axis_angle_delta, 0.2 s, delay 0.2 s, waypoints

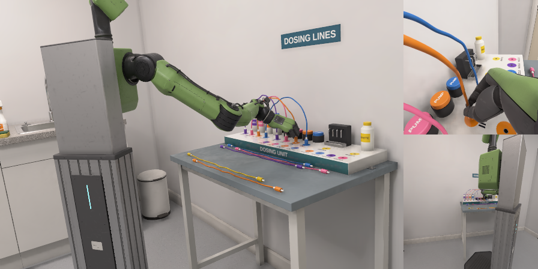R 467 -646 885, 59 -33 -74, -50 -87 -1, 0, tips 16 41 124, 17 55 125, 6 44 71, -10 40 63. Base. Camera -1069 -801 1220, 91 36 -19, 35 -93 -9

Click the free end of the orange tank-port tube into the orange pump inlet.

position: -0.2 -0.1 -1.0; rotation: 0.01 0.00 1.00 1.0; thumb: 0.4 3.3 -1.8; index: 0.6 -3.2 -1.8; middle: 0.0 0.0 -0.3; ring: 0.0 0.0 -0.3
